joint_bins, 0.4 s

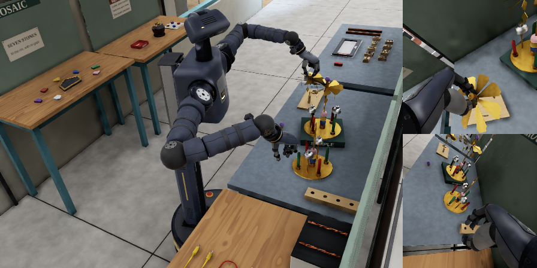R joints 52 89 -43 121 106 -63 -20, 420 -319 224, 0 0 -100, 64 77 0, 23, tips 15 27 125, 23 66 126, 6 65 125, -10 41 65, -22 39 59. L joints 111 87 -109 116 73 -59 33, 493 402 195, 0 -1 -100, -100 2 0, 9, tips 15 -33 124, 24 -57 125, 6 -58 126, -10 -41 57, -22 -42 52. Torso joints 725. Base. Camera 503 -1385 1103, -28 76 -58, 96 27 -11

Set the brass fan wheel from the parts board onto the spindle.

129 127 129 128 128 127 129 62 128 128 128 128 128 128 128 128 128 128 128 128 128 128 128 168 109 124 168 136 91 178 0 128 128 128 128 128 128 128 128 128 127 127 127 128 128 128 127 128 128 128
